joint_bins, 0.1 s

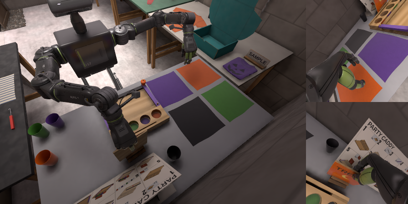R joints 104 6 -88 44 74 -73 40, 689 -53 164, 0 -1 -100, 100 -1 0, 0, tips 14 38 124, 24 52 126, 7 54 125, -10 41 57, -22 41 52. L joints 81 97 -59 98 106 -76 -18, 385 497 144, 0 0 -100, -93 36 0, 56, tips 15 -11 125, 24 -82 125, 6 -82 125, -10 -41 66, -21 -39 60. Torso joints 239. Base. Camera 882 -80 725, -46 31 -83, 54 84 1

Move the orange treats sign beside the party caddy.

130 126 129 124 129 127 125 0 129 128 127 128 128 128 128 128 128 128 128 128 128 128 128 128 128 128 128 128 128 128 149 128 128 128 128 128 128 128 128 128 128 128 128 128 128 128 128 128 128 128
